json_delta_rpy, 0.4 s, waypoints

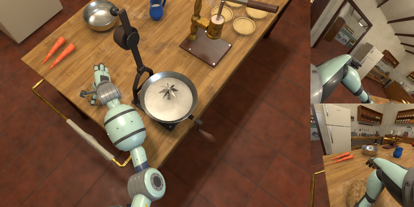R 763 -154 905, 15 48 -87, 99 -13 9, 96, tips 15 -34 109, 21 128 109, 4 128 111, -13 129 107. L 437 427 1197, 76 -61 -23, -64 -76 -10, 96, tips 15 12 123, 21 -106 124, 4 -106 125, -13 -107 122. Camera 253 -383 1785, 41 -2 -91, -11 -99 -3

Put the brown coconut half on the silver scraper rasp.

{"right": {"position": {"x": 0.4, "y": 2.6, "z": -66.4}, "rotation": {"roll": 0.0, "pitch": -0.1, "yaw": -0.1}, "thumb": {"thumb_x": 0.0, "thumb_y": 6.7, "thumb_z": 5.3}, "index": {"index_x": 0.0, "index_y": -7.1, "index_z": 6.1}, "middle": {"middle_x": 0.0, "middle_y": -6.4, "middle_z": 5.2}, "ring": {"ring_x": 0.0, "ring_y": -6.3, "ring_z": 5.4}}, "left": {"position": {"x": 0.1, "y": 0.0, "z": -0.2}, "rotation": {"roll": 0.0, "pitch": -0.1, "yaw": 0.0}}}
